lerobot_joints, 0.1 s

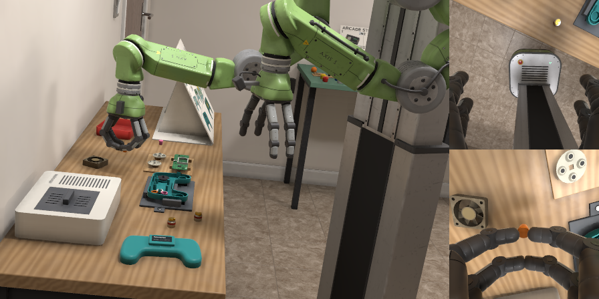R joints 16 -7 48 59 143 121 -19, 500 -300 864, 5 6 -100, -79 61 0, 8, tips 18 -12 130, 18 12 130, -18 6 130, -18 -6 130. L joints -24 -65 91 91 112 157 -134, 302 100 1016, 0 0 -100, 0 -100 0, 126, tips 18 74 147, 18 -74 147, -18 -74 147, -18 74 147. Torso joints 786. Base. Camera 902 1205 1380, -40 -87 -30, -92 38 11
{"right_j1.pos": 16.0, "right_j2.pos": -7.3, "right_j3.pos": 48.0, "right_j4.pos": 58.8, "right_j5.pos": 142.7, "right_j6.pos": 120.6, "right_j7.pos": -19.2, "right_grip.pos": 6, "right_thumb_x.pos": 18.4, "right_thumb_y.pos": -12.0, "right_thumb_z.pos": 130.4, "right_index_x.pos": 18.4, "right_index_y.pos": 11.7, "right_index_z.pos": 130.4, "right_middle_x.pos": -18.4, "right_middle_y.pos": 6.3, "right_middle_z.pos": 130.3, "right_ring_x.pos": -18.4, "right_ring_y.pos": -6.2, "right_ring_z.pos": 130.3, "left_j1.pos": -23.8, "left_j2.pos": -65.4, "left_j3.pos": 90.8, "left_j4.pos": 90.8, "left_j5.pos": 112.0, "left_j6.pos": 157.1, "left_j7.pos": -134.1, "left_grip.pos": 100, "left_thumb_x.pos": 18.4, "left_thumb_y.pos": 74.0, "left_thumb_z.pos": 146.6, "left_index_x.pos": 18.4, "left_index_y.pos": -74.1, "left_index_z.pos": 146.5, "left_middle_x.pos": -18.4, "left_middle_y.pos": -74.1, "left_middle_z.pos": 146.5, "left_ring_x.pos": -18.4, "left_ring_y.pos": 74.1, "left_ring_z.pos": 146.5, "t1.pos": 785.7, "forward.pos": 0.0, "left.pos": 0.0, "turn_left.pos": 0.0}

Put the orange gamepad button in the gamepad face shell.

{"right_j1.pos": 10.3, "right_j2.pos": -9.2, "right_j3.pos": 45.5, "right_j4.pos": 64.8, "right_j5.pos": 141.9, "right_j6.pos": 120.7, "right_j7.pos": 8.2, "right_grip.pos": 0, "right_thumb_x.pos": 18.4, "right_thumb_y.pos": -10.0, "right_thumb_z.pos": 129.3, "right_index_x.pos": 18.4, "right_index_y.pos": 8.1, "right_index_z.pos": 128.5, "right_middle_x.pos": -18.4, "right_middle_y.pos": 2.8, "right_middle_z.pos": 128.6, "right_ring_x.pos": -18.4, "right_ring_y.pos": -2.8, "right_ring_z.pos": 128.7, "left_j1.pos": -23.8, "left_j2.pos": -65.4, "left_j3.pos": 90.7, "left_j4.pos": 90.8, "left_j5.pos": 112.1, "left_j6.pos": 157.1, "left_j7.pos": -134.1, "left_grip.pos": 100, "left_thumb_x.pos": 18.4, "left_thumb_y.pos": 74.0, "left_thumb_z.pos": 146.6, "left_index_x.pos": 18.4, "left_index_y.pos": -74.1, "left_index_z.pos": 146.5, "left_middle_x.pos": -18.4, "left_middle_y.pos": -74.1, "left_middle_z.pos": 146.5, "left_ring_x.pos": -18.4, "left_ring_y.pos": 74.1, "left_ring_z.pos": 146.5, "t1.pos": 785.7, "forward.pos": 0.1, "left.pos": 0.0, "turn_left.pos": 0.0}
